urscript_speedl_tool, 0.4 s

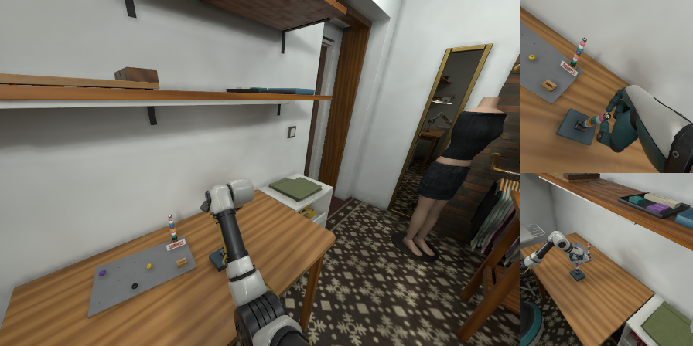R -122 463 547, 1 100 0, -58 0 81, 9, tips 18 30 106, 18 65 108, 7 43 74, -10 41 64, -22 39 58. Base. Camera 628, 1 40 92, 100 -3 0

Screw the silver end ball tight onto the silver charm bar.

speedl(in_tool([0.001, 0.005, 0.001, 0.00, 0.00, -1.80]), a=5)
rq_move(230)
set_thumb([0.000, 0.000, 0.000])
set_index([0.000, 0.000, 0.000])
set_middle([0.000, 0.000, 0.000])
set_ring([0.000, 0.000, 0.003])
set_little([0.000, 0.000, 0.000])
set_base([0.000, 0.000, 0.000])
